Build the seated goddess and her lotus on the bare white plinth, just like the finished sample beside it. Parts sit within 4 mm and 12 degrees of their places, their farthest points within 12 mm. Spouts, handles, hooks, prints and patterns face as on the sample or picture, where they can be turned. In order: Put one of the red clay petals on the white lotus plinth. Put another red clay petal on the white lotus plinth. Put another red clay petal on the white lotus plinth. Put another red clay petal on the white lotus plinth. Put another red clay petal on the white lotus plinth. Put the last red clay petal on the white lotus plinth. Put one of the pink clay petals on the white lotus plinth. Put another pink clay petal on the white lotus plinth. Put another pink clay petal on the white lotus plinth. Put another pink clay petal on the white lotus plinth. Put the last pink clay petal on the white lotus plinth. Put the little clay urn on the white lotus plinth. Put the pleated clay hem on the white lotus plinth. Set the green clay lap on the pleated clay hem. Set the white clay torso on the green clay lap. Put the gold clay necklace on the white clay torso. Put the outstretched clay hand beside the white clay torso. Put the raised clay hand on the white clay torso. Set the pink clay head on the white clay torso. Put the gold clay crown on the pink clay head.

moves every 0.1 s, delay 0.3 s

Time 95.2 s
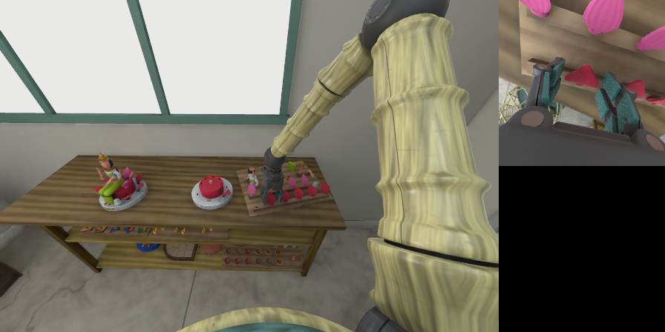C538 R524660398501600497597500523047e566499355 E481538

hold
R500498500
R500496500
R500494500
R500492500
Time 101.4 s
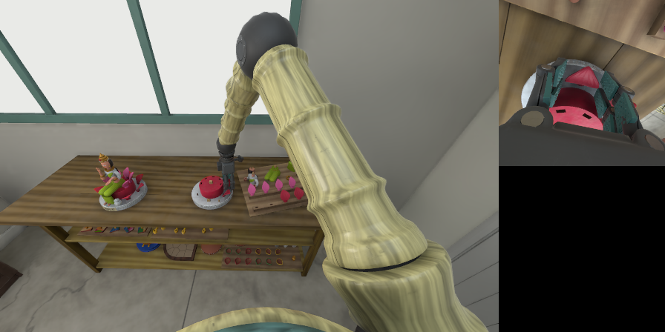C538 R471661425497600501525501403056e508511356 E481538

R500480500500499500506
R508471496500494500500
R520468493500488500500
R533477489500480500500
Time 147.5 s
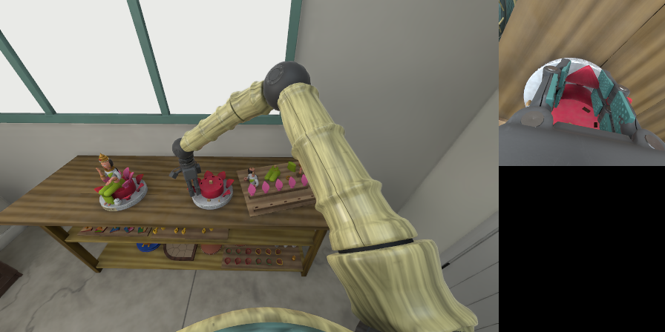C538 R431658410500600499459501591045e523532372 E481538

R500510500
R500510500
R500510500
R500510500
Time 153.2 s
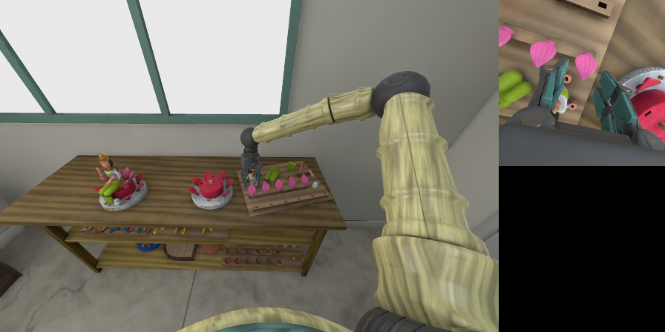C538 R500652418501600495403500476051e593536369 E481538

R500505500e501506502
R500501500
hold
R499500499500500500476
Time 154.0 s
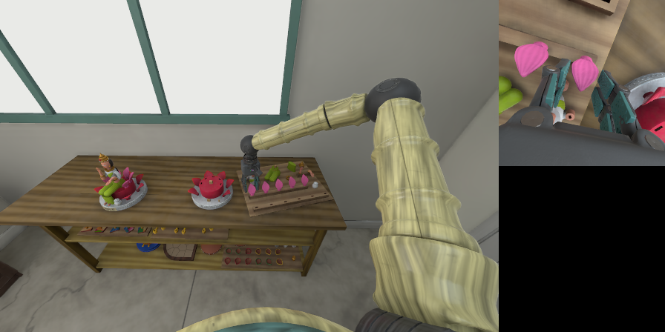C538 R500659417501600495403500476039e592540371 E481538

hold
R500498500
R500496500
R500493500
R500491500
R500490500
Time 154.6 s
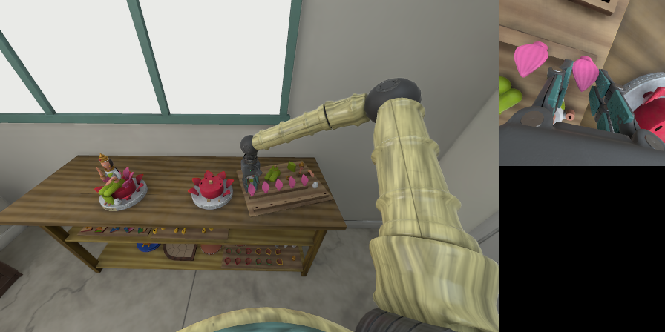C538 R500659417501600495403499476037e592540371 E481538

R500490500
hold
hold
hold
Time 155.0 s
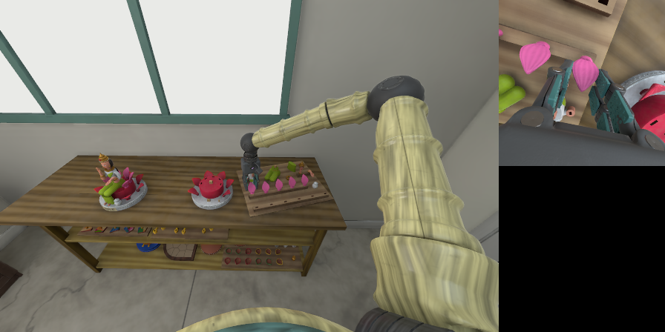C538 R500656417501600495403499476037e592539370 E481538

hold
R498491499500503500500
R495483499500508500500
R491483499500516500500e496491498
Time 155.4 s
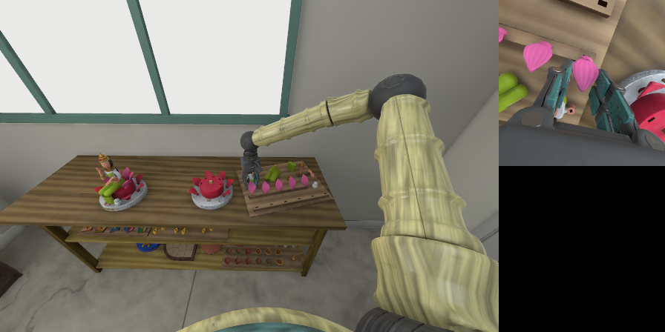C538 R500655417501600495403500476037e592538370 E481538

R487487499500522500500e492493500
R485491499500527500500
R484492499500529500500
R484492499500530500500
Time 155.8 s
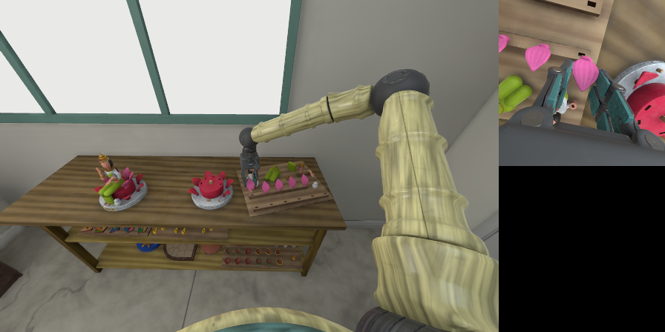C538 R497649417500600495400500493037e591534369 E481538

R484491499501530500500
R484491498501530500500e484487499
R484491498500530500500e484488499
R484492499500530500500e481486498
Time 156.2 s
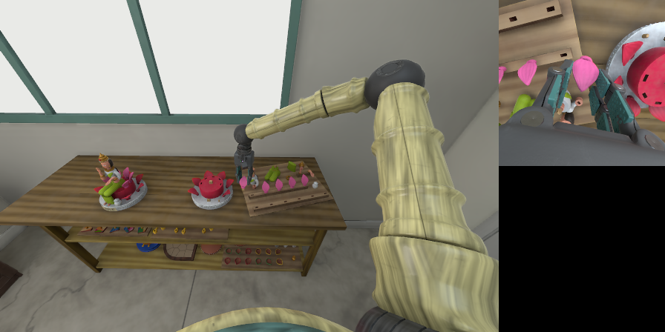C538 R491645417498600496407500536037e584528369 E481538

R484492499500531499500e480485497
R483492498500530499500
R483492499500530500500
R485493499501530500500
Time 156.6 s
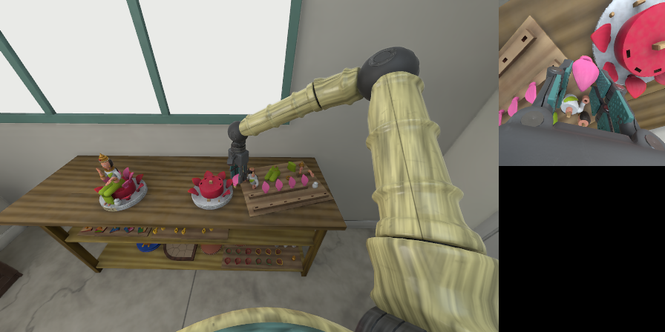C538 R485642416496600497428500570039e578523368 E481538

R485493499501529500500
R486494498500527500500e480488496
R487496499500524500500e482491497
R491498500500518500500e484493497
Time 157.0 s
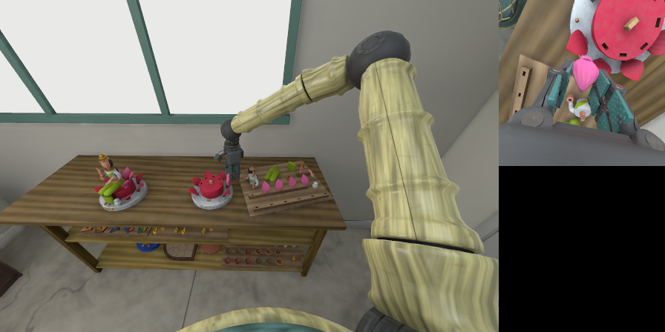C538 R478639416496600499467500594037e568516366 E481538

R493501499500514500500e487495498
R495505499500509500500
R496508499500506500500
R498509500
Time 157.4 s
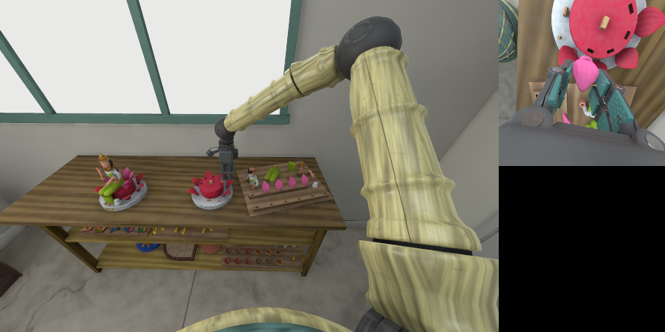C538 R472638415496600500502500600037e560511365 E481538

R499507500500502500500
hold
hold
hold
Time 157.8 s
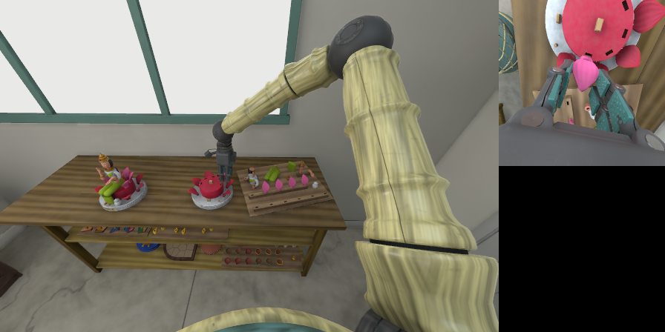C538 R471641415496600501512500599037e557512365 E481538

R499501500501500500500
R498503502502499500500
R498504502503499500500
R498504501
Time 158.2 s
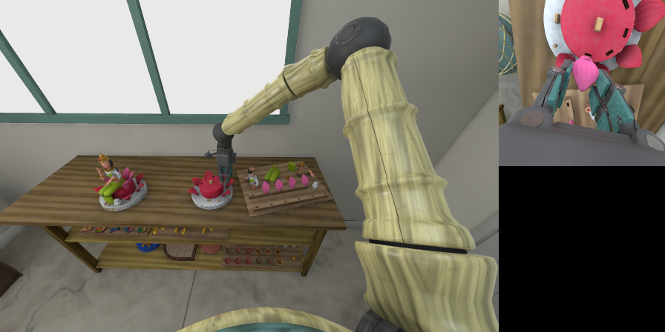C538 R471642415496600501514499599037e556512365 E481538

R499505500
R500505500
R500506500
R500506500500500500500
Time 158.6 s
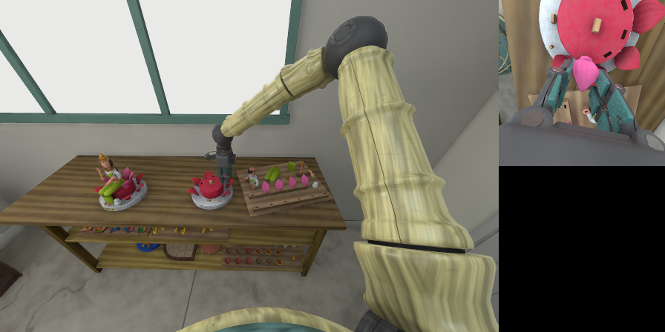C538 R470643416496600504513497599037e554512365 E481538

R500507500
R500509499
R500510499
R500510499
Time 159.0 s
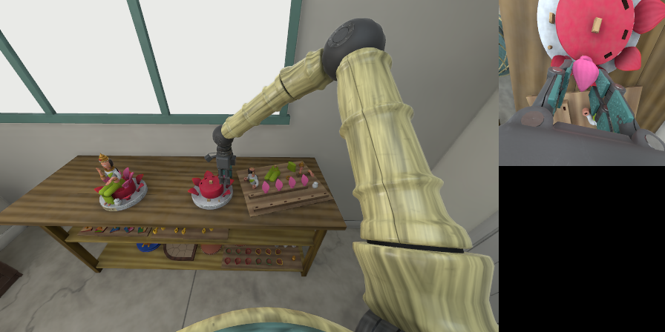C538 R470645416495600504513497599037e554513366 E481538

R500510500
R500511500
R500511499
R500500500500500500500
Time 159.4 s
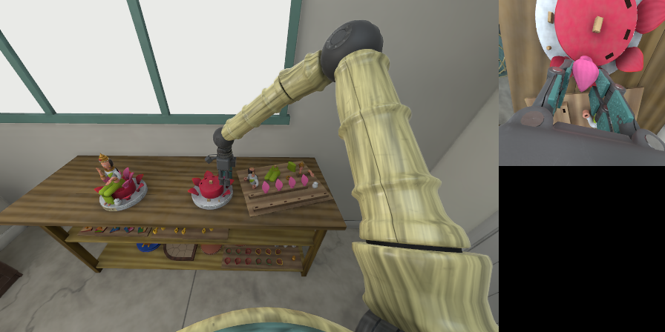C538 R470647416495600504513496599037e553513366 E481538

hold
hold
hold
hold
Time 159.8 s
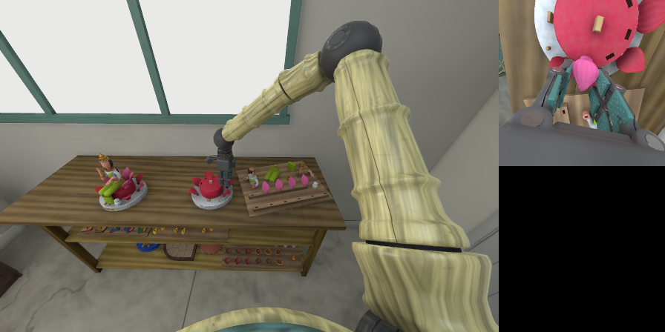C538 R470648416495600504513496599037e553513366 E481538

hold
R500500500500500499510
R500500499500500499507
hold
hold
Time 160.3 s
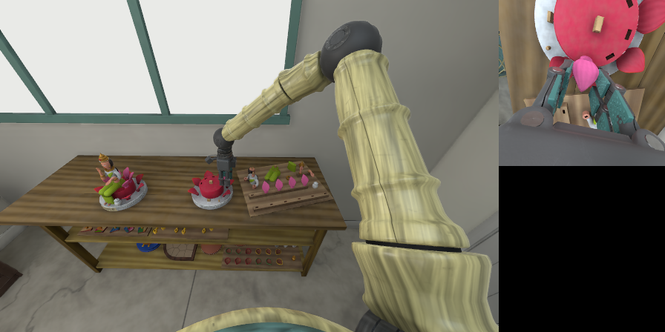C538 R470648416495600504513497599037e553513366 E481538

R500499500
R500491500
R501480500500501500507
R509472501499507499500
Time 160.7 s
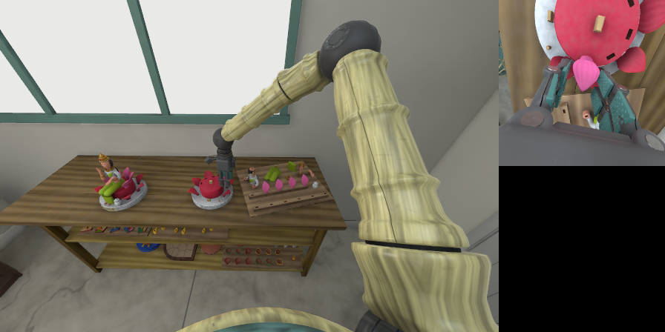C538 R470648416496600504513496599044e552513366 E481538

R518472502499513499500
R528482503499520499500e514483488
R535495503499526498500e512487490
R539505504498528498500
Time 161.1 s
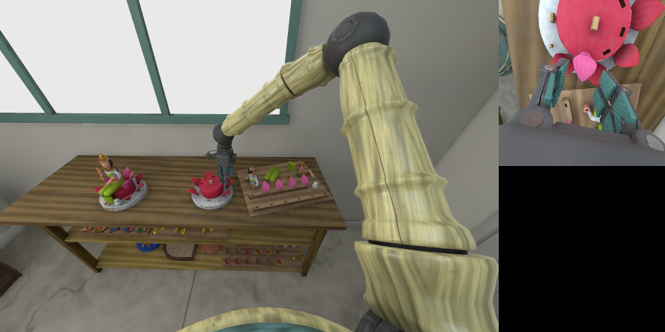C538 R472641416496600504517497598051e555509363 E481538

R539509504498528498500
R539510504498528498500
R539510504498528498500
R538510504497527498500
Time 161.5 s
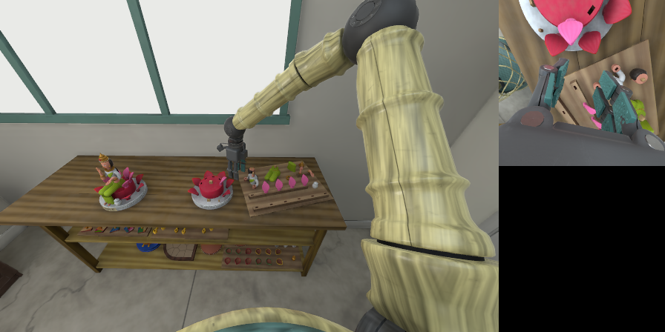C538 R488637418499600502555498583051e561502358 E481538

R536510503497526499500e510501500
R530509503498522499500e510502500
R525508502499519499500
R519508502499514499500
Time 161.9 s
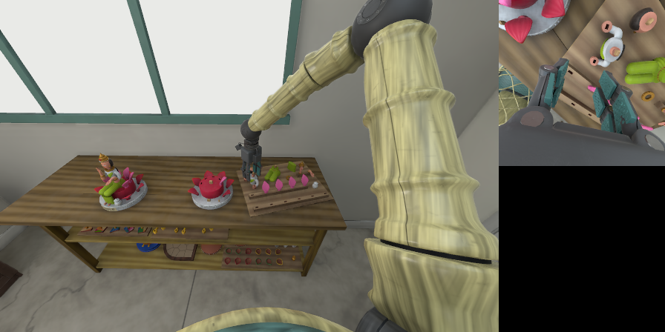C538 R503641420502600499582499558051e563501357 E481538

R513507501499510499500
R508506501499506500500
R505504500500504500500
R503503500
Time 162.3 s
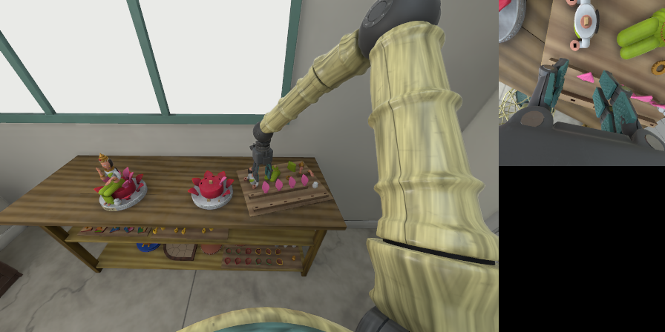C538 R515645421501600496595500531051e567502357 E481538

hold
hold
hold
R500508501
